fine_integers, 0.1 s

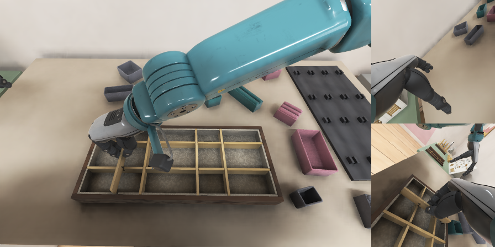R 371 140 58, 1 10 -100, 12 99 10, 0, tips 15 37 124, 21 51 126, 4 54 125. L 456 427 126, 0 0 -100, -100 0 0, 96, tips 15 12 123, 21 -106 124, 4 -106 125. Base. Head 0 54. Camera 203 0 394, 59 0 -81, 0 -100 0
37083,13982,5818,-1943,-31311,-1565,0,1525,3732,12421,2082,5091,12563,444,5353,12537,45560,42666,12601,-22185,22234,-5,9600,1516,1202,12308,2119,-10567,12423,408,-10620,12530,0,0,0,2,9408

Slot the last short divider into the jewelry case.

37195,13783,5718,-1667,-31405,-1577,0,1458,5652,11647,1940,3455,11791,469,4911,12344,45589,42677,12559,-22188,22239,-2,9600,1514,1197,12310,2121,-10565,12424,408,-10619,12530,-6,16,-2,7,9408
